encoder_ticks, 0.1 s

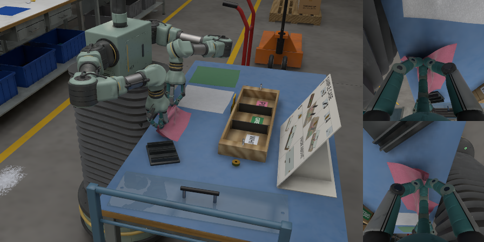R joints 98 61 -98 134 -110 92 62, 351 -222 51, -3 19 -98, -95 30 9, 0, tips 0 -8 147, 7 5 148, -6 4 148. L joints 84 14 -81 133 -133 111 124, 309 -24 52, 4 -19 -98, 75 66 -10, 2, tips 0 8 148, 7 -5 148, -7 -5 149. Torso joints 269. Base. Camera 1043 -1383 831, -40 78 -49, 89 46 1
3167,2739,935,3568,797,3096,2759,0,0,-8,147,7,5,148,-6,4,148,3002,2209,1123,3562,538,3306,3455,2,0,8,148,7,-5,148,-7,-5,149,269,0,0,2048

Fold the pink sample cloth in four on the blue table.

3178,2732,941,3557,809,3106,2750,48,0,24,124,-32,-18,108,30,-17,109,3013,2214,1134,3554,554,3309,3442,51,0,-26,122,-32,18,108,33,19,107,269,0,0,2048
